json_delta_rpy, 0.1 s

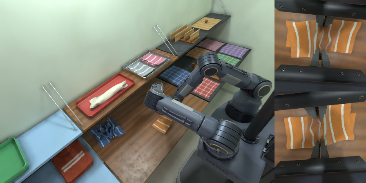R 424 30 70, 17 1 -98, 8 -100 0, 3. L 508 35 71, -17 -2 -98, -8 100 0, 7. Base. Camera 50 659 1013, 55 -48 -69, -72 -69 -10

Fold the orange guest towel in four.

{"right": {"position": {"x": -5.6, "y": -5.0, "z": 18.3}, "rotation": {"roll": -0.1, "pitch": 0.1, "yaw": 3.0}, "grip": 0.01}, "left": {"position": {"x": -5.8, "y": 0.3, "z": 17.3}, "rotation": {"roll": -0.1, "pitch": 0.1, "yaw": 3.0}, "grip": 0.04}}
